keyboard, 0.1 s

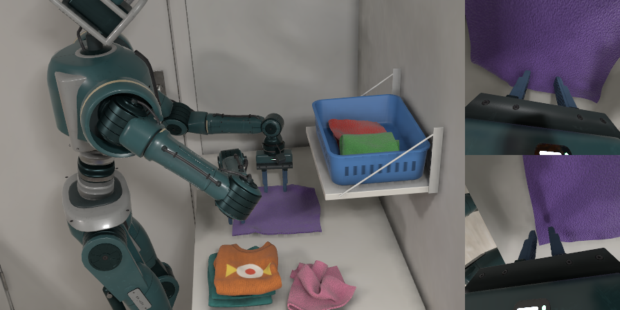R -69 1051 1544, 0 99 12, 100 0 3, 25. L 53 1069 1731, -1 99 -12, -100 -1 4, 48. Base. Camera 1845, -4 48 88, 100 8 0

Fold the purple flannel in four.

R> d13 r1 s2 z24
